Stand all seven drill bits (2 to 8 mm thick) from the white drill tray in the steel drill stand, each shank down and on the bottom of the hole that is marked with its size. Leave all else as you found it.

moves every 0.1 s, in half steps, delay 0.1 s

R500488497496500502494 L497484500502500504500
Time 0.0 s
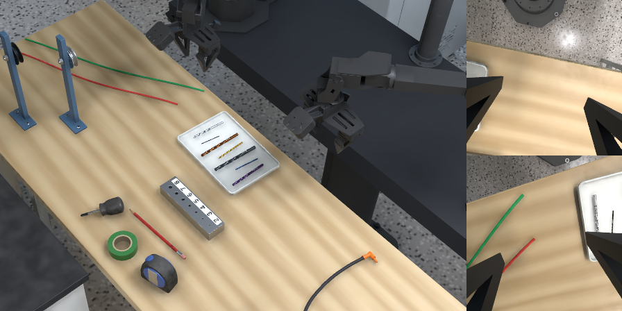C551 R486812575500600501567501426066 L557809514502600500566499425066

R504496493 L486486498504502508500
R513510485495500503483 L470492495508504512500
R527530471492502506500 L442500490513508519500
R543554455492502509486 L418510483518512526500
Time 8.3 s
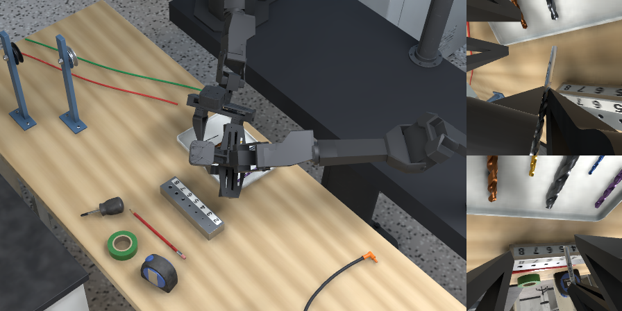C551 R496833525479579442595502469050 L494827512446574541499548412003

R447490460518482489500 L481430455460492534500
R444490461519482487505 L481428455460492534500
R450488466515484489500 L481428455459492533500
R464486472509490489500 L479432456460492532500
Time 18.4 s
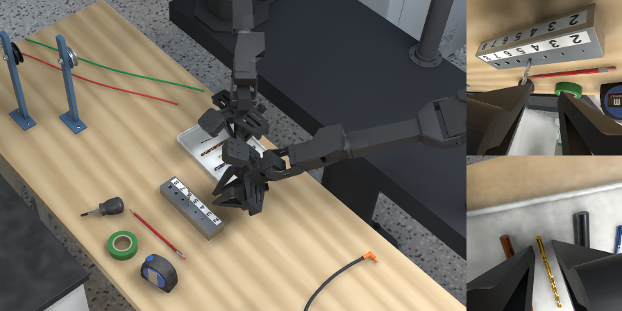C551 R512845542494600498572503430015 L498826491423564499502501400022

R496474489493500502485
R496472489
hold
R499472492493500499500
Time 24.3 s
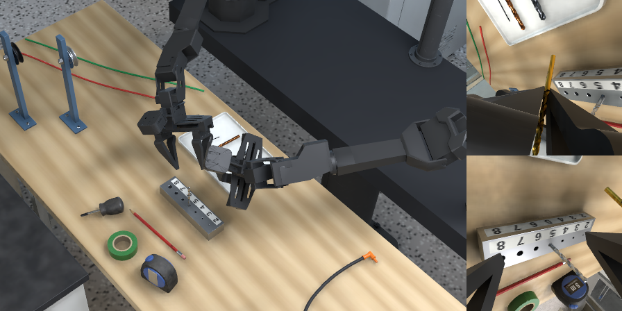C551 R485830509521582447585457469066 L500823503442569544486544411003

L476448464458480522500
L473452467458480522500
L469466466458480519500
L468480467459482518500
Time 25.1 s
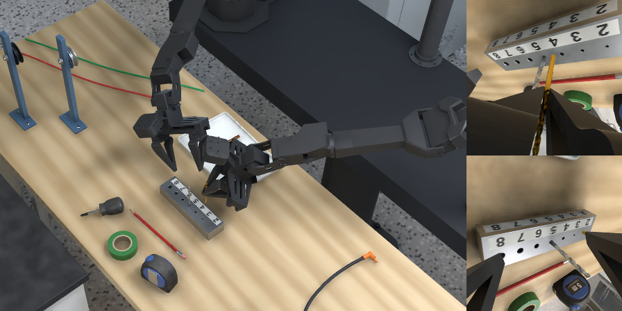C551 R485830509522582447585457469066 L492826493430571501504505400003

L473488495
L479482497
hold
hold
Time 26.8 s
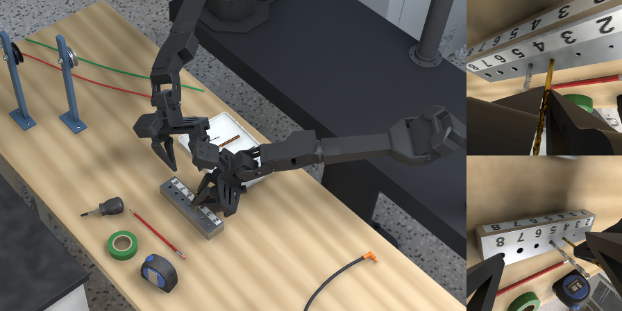C551 R485829508522582447585457469066 L488832492430571498500498400003

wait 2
L493482499503496505500
L496486499505492504500
L496490499506492502500
L494494500
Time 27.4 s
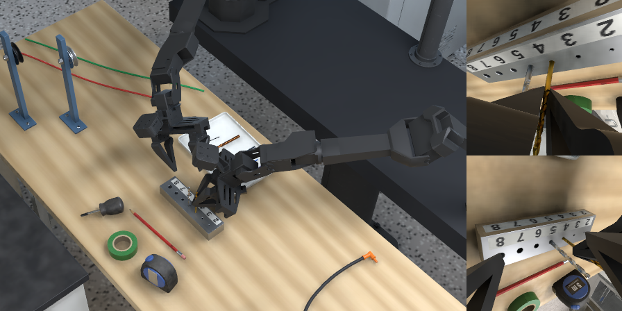C551 R485829508522582447585457469066 L488833492430571498502499400003

L494504500501498498500
L496512502501498496500
L496508502
L496500502498500499500
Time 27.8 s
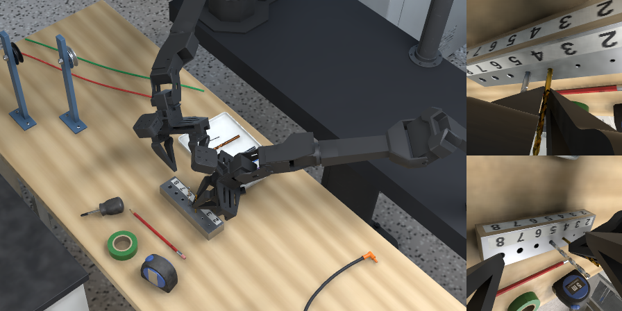C551 R485829508522582447585457469066 L488835492431573497505501400003

hold
hold
L494464500501500508500
hold
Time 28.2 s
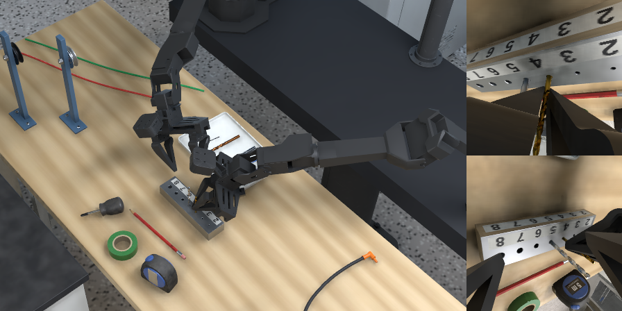C551 R485829508522582447585457469066 L488836492432573497505501400003

hold
hold
L493464499
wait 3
L493464499499500507512
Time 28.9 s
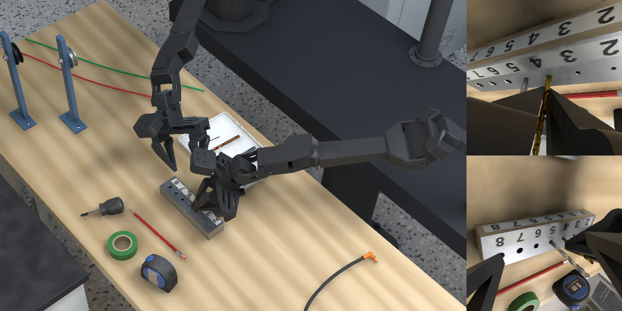C551 R485829508522582447585457469066 L488836492432573497505501400003

hold
hold
hold
R503476497496502499497 L497460500500500506500
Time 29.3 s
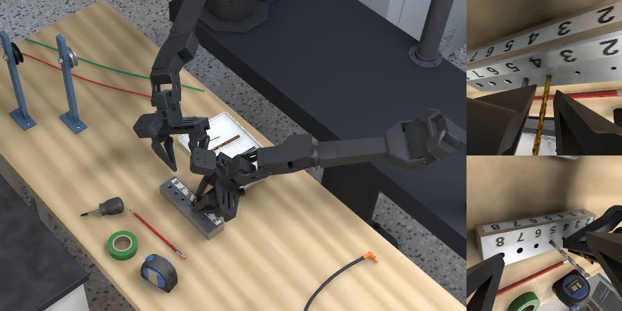C551 R485829508522582447585457469066 L488836492432573497505501400015

R510464503497504503500 L512442502
R524456512500508506492 L530422499499500510504
R540452524508514509500 L553402487
R558444531512518510492 L563386475500500516500
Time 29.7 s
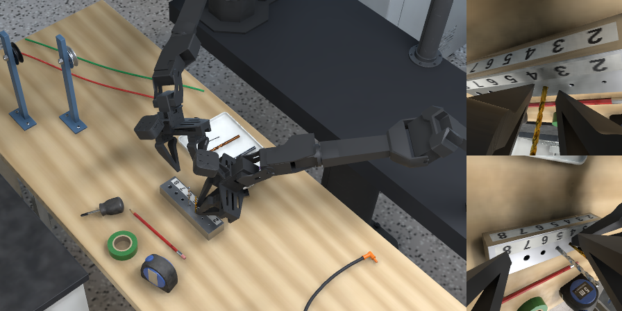C551 R487831511519585450583459462055 L492835492433574497505501400019

R568450537518522510500 L560400467
R570460541522522511492 L548418465
R569462543522524511500 L528434476502498510500
R567462541524524512492 L513442490502500510503
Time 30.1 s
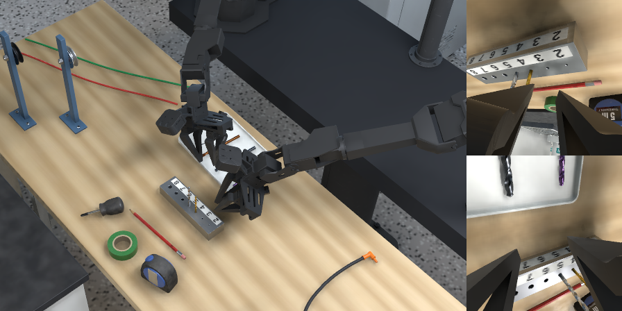C551 R498832517509592463578470445039 L501828487432573497505501400019

R567478544527526512500
R570492544529526512492
R570492541528524511500
R571496540528524511493 L496446499
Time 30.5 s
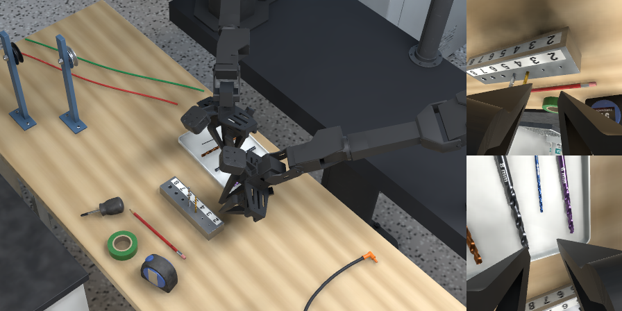C551 R508833524500598478570484430023 L502828487432573498504501400022

R568502537526522509500
R559502529522520508500
R542510512513514506500
R524514497
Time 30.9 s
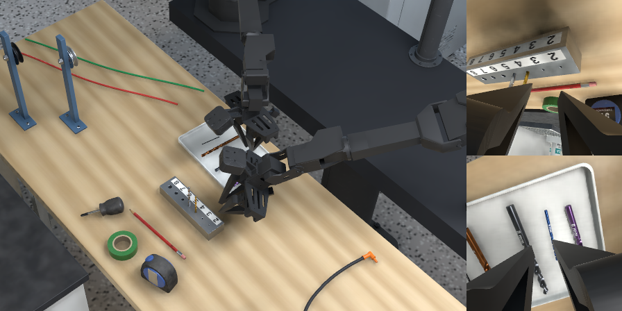C551 R519836531494600495561499420016 L502828487432573498504502400022

hold
R502496488
hold
hold
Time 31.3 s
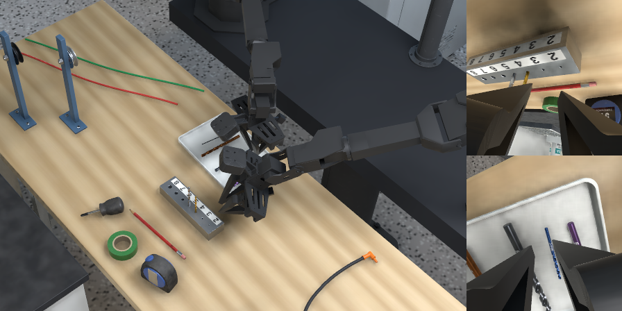C551 R521840531493600498559502419016 L502828487432573498504502400022

R502494488497500500500
R503504487499500502500
R503514487
R503516490499500502497
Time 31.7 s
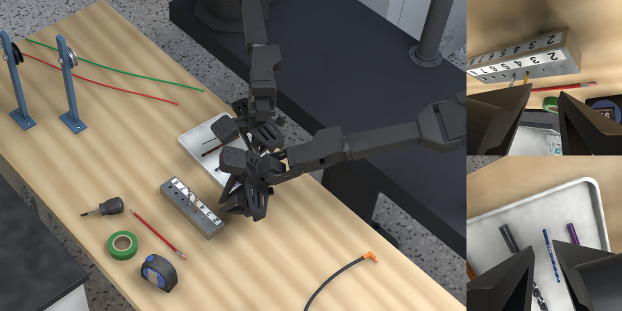C551 R521842531493600499559504419016 L502828487432573498504502400022

R502512491
R502504488
R501500490
R501498493
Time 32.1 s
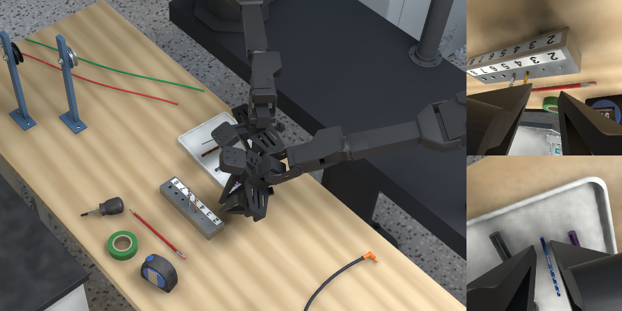C551 R521845530492600500559504419013 L502828487432573498504502400022

R501496493
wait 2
R501482493494500500500
R501472490492500501487
R501468490
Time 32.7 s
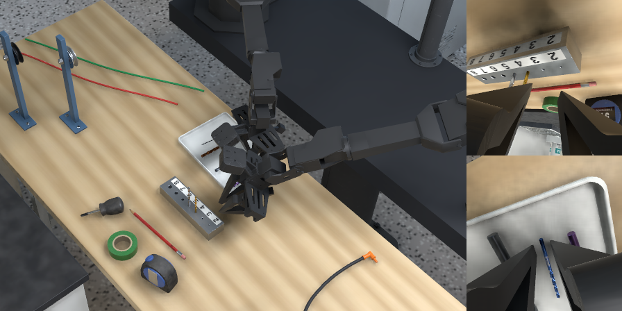C551 R521846530492600499559504419011 L502828487432573498504502400022

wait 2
R502464491 L496450499501500508500
R501438490490498499500 L496462502505502504500
R499412486486496501500 L499476504513504498500
R496404473475490508500 L504480508522506493500
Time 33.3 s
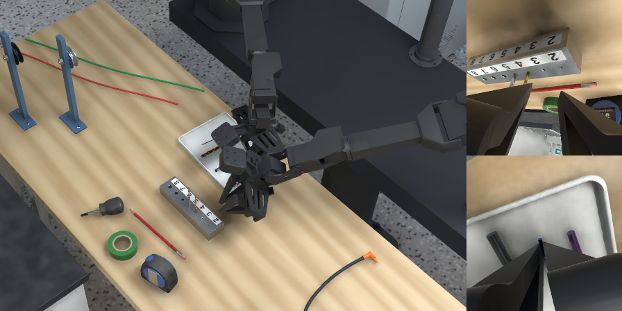C551 R521845530492600499559504419002 L502828488433574500503503400022

R493406462464484514500 L509484511529508488500
R493422452458478519500 L515488516536510483500
R494440448456476521500 L516486521540512481500
R493446447456476521500 L516484527541514480500
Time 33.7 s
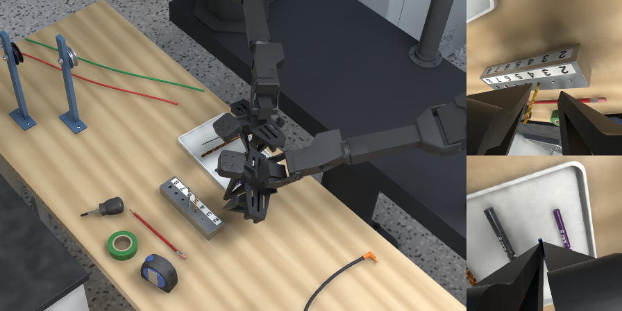C551 R519838525485598485566499425002 L505829490441579515499517402022

R491446445455476522500 L518482531541514480500
R490442447455476522500 L520480532541514480500
R491440445454474524500 L521480534541514480500
R493440447455474522500 L522482532540514481500
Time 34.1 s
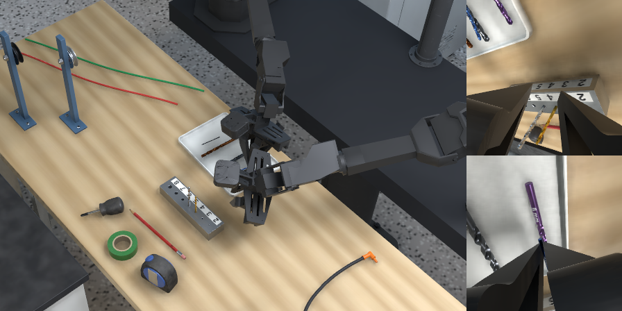C551 R517838518477591464575494435002 L509830495454581537496539408022

R494440448455474522500 L521482531540514481500
R496440452456476521500 L519482530540514481500
R496440455459478520500 L516480527538514483500
R498440462464480517500 L513480522530512486500
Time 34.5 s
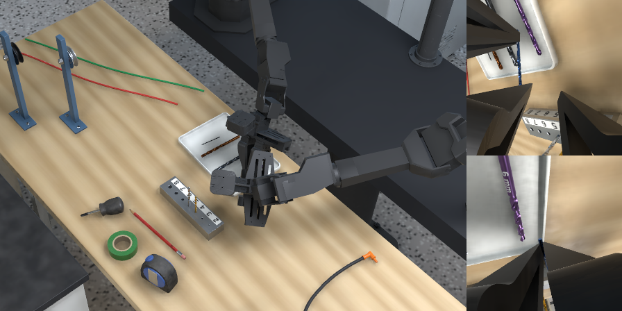C551 R516837511472579445584492447002 L514831500469576557496559419022

R497442469470484514500 L508480515523508491500
R500442479 L502478510
R499444486483494504500
hold
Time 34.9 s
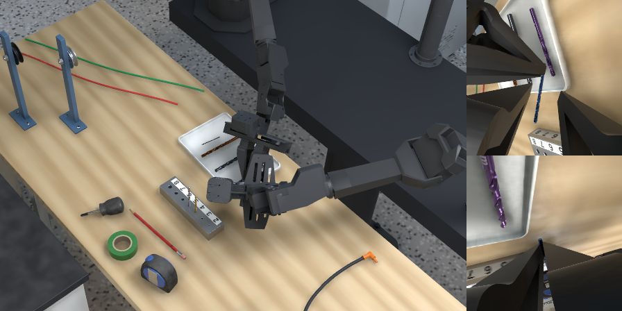C551 R515836507472570435588493454002 L516831503477571567497568427022

R501446493
L493480499502500504497
L485486505
L476494513500502503500
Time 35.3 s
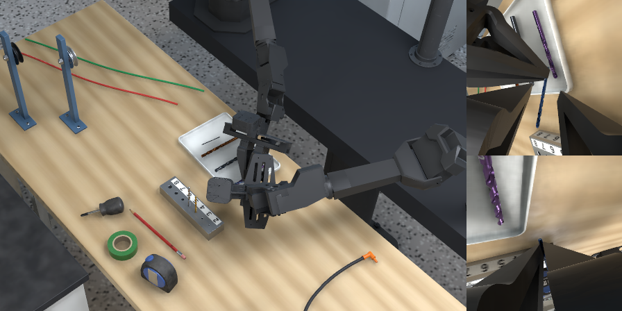C551 R515836507472569434589493455002 L516831503478571567497569427019

L469500521
L470500527
L478494523
L486488514500502506497
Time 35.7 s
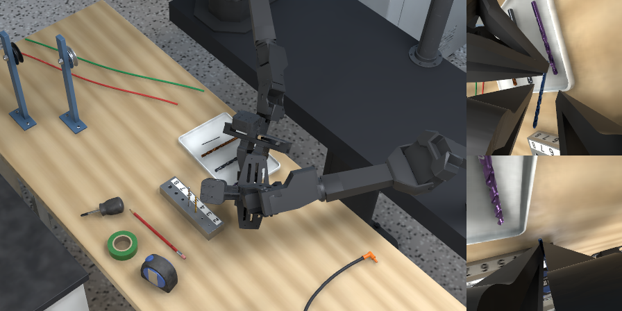C551 R515836507472569434589493455002 L513834505478571567498569427019

L490482505
hold
hold
hold
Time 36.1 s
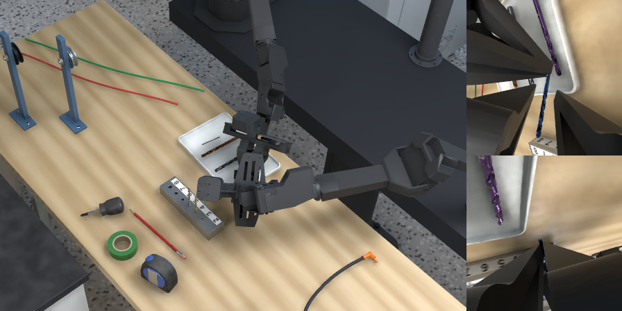C551 R515836507472569434589493455002 L512834506479571568497569427016

L493480499500500506484
hold
hold
hold
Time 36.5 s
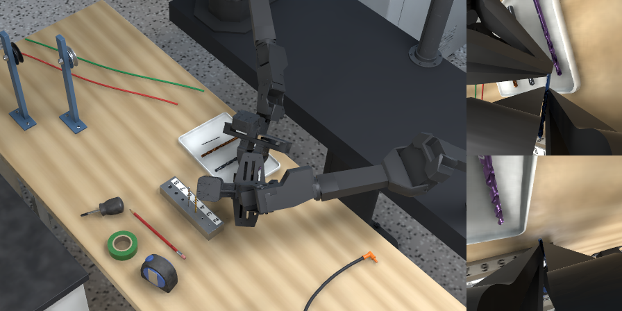C551 R515836507472569434589493455002 L512834506479570568497569427002

R501446493490498499513
hold
hold
hold
R500442500 L490476494498500506500
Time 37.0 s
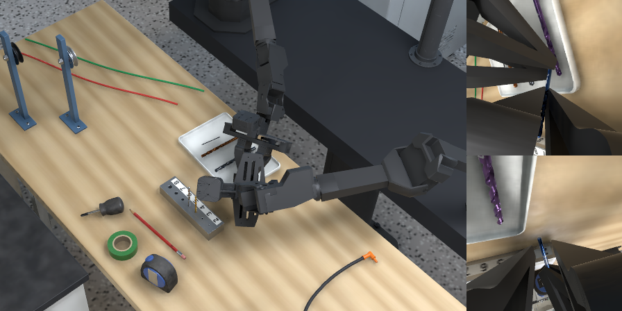C551 R515836507472569434589493455015 L512834506479570568497569427002

R501430511491498498500 L485470484494498508500
R489426517494494495513 L480456475487494512500
R468428512498488493500 L472438471476492522500
R445434503499484489520 L468428467470488529500
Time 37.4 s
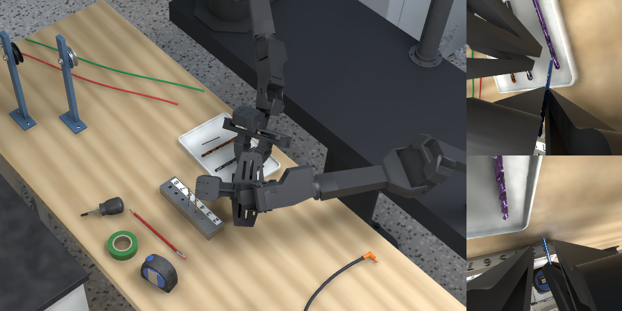C551 R515833509475571434591494459028 L510834504476574563498565424002

R426436492500484487500 L465416467463486534500
R421448488502486486511 L466418471462486536500
R427466487504486485500 L468430473460486534500
R429476487506484484511 L470438474460486532500
